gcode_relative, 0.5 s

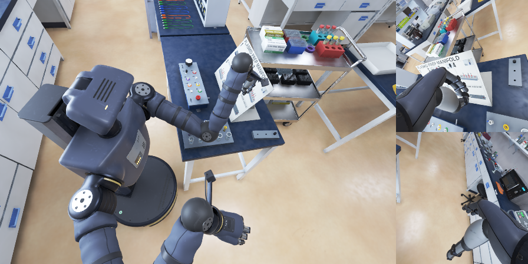R 484 -201 1034, 0 0 -100, 100 0 0, 96, tips 15 -12 123, 21 106 124, 4 106 125, -13 107 122, -28 104 102. L 524 367 1063, 0 -1 -100, -59 -81 0, 5, tips 15 -35 124, 24 -56 125, 6 -54 125, -10 -43 56, -22 -42 51. Base. Camera 349 -263 1663, -1 51 -86, 98 17 9

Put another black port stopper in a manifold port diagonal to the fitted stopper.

T2 G91 G1 X-99.1 Y60.0 Z-25.2 A0.0 B0.0 C0.0 S0.0
